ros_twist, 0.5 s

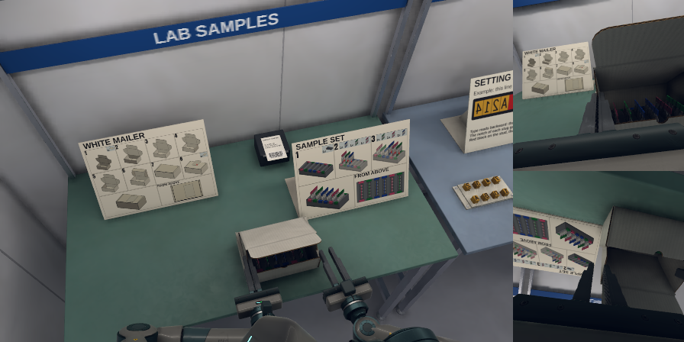R 468 -281 138, 99 6 -16, -6 100 -4, 20. L 514 -43 119, 99 0 -11, 0 -100 1, 2. Base. Camera 13 33 1292, 57 -13 -81, -24 -97 -2

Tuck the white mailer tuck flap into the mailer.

right_twist: {linear: {x: 0.072, y: -0.072, z: 0.117}, angular: {x: -0.39, y: 0.31, z: 0.67}}
right_gripper: {position: 0.081}
left_twist: {linear: {x: 0.000, y: 0.000, z: 0.000}, angular: {x: 0.00, y: 0.00, z: 0.00}}
left_gripper: {position: 0.003}
cmd_vel: {linear: {x: 0.000, y: 0.000}, angular: {z: 0.000}}
